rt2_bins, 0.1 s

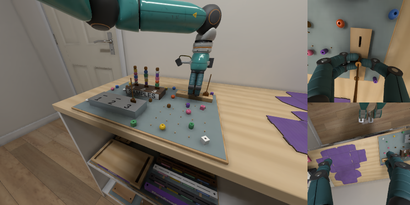R 370 -172 387, 0 0 -100, 0 100 0, 126, tips 0 -75 146, 12 74 147, -12 74 147. L 575 128 24, -6 -3 -100, 98 19 -7, 3, tips 0 12 129, 12 -8 131, -12 -9 131. Base. Head 34 29. Camera 178 51 191, 73 49 -48, 56 -83 0

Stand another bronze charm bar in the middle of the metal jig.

0 128 128 128 128 128 128 0 128 128 128 128 128 128 128 128 128 128 128 132 126 134 128 253 128 128 128 128 128 128 128 128 128 128 128 128 128 128
